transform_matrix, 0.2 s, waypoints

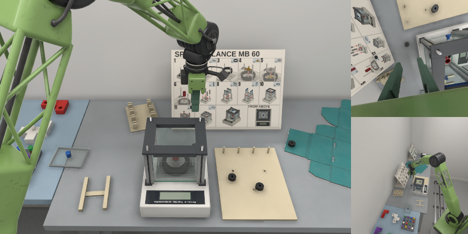R 830 -54 201, -1 0 -100, -83 -56 1, 37. Base. Camera 141 -451 814, 64 44 -64, 56 -83 -1
matrix: 0.559 -0.829 -0.008 0.830 -0.829 -0.560 0.002 -0.054 -0.007 0.006 -1.000 0.201; gripper: 0.037
base: 0.000 0.000 0.000

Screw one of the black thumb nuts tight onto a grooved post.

matrix: 0.560 -0.828 -0.002 0.843 -0.828 -0.560 0.001 -0.057 -0.002 0.002 -1.000 0.160
